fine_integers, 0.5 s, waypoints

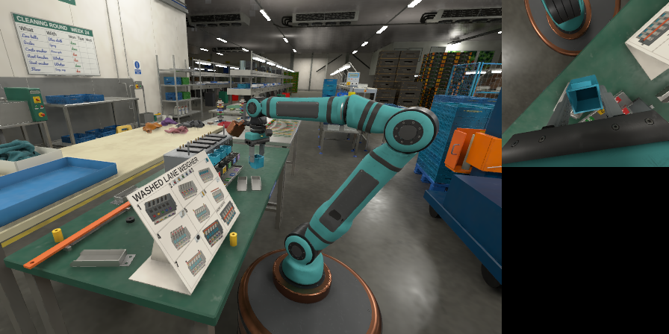R 281 164 198, 0 1 -100, -51 86 1, 49. Base. Camera -708 437 531, 91 -23 -34, -24 -97 2
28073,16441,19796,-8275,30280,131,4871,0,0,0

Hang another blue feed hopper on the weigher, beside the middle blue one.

33173,17456,26346,2917,31268,27,3893,1,-10,0
